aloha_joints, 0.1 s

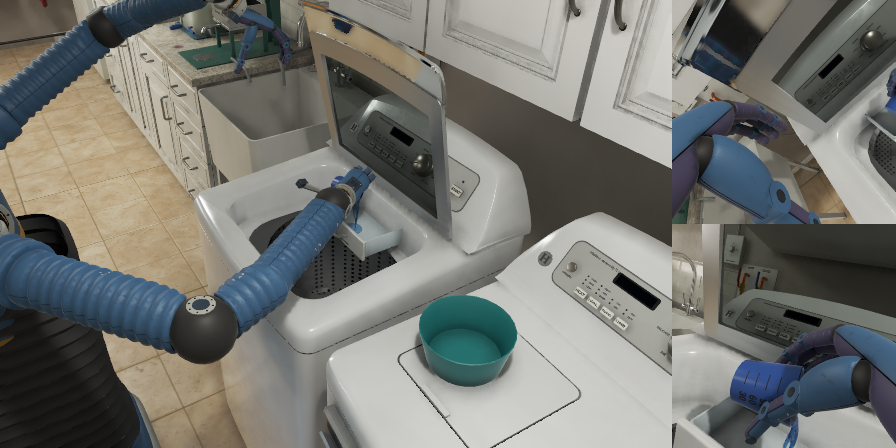R joints 95 58 -94 94 98 -12 22, 893 -254 991, 30 64 -71, 86 14 50, 66, tips 15 0 144, 23 81 142, 6 81 143, -11 80 138. L joints 119 21 -79 85 77 -95 62, 777 -18 1289, 0 0 -100, -100 0 0, 116, tips 15 27 139, 23 -111 142, 6 -111 142, -11 -111 137. Torso joints 287. Camera 159 -1416 1848, 42 70 -58, 86 -52 0
[2.072, 0.375, -1.378, 1.484, 1.338, -1.651, 1.079, 1.00, 0.015, 0.027, 0.139, 0.023, -0.111, 0.142, 0.006, -0.111, 0.142, -0.011, -0.111, 0.137, 1.666, 1.008, -1.636, 1.646, 1.718, -0.204, 0.390, 0.56, 0.015, 0.000, 0.144, 0.023, 0.081, 0.142, 0.006, 0.081, 0.143, -0.011, 0.080, 0.138, 0.287]

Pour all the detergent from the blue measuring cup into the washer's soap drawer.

[2.073, 0.375, -1.378, 1.483, 1.338, -1.651, 1.079, 1.00, 0.015, 0.027, 0.139, 0.023, -0.111, 0.142, 0.006, -0.111, 0.142, -0.011, -0.111, 0.137, 1.707, 1.019, -1.723, 1.655, 1.705, -0.080, 0.529, 0.44, 0.015, 0.015, 0.146, 0.022, 0.067, 0.140, 0.006, 0.073, 0.142, -0.011, 0.076, 0.137, 0.287]
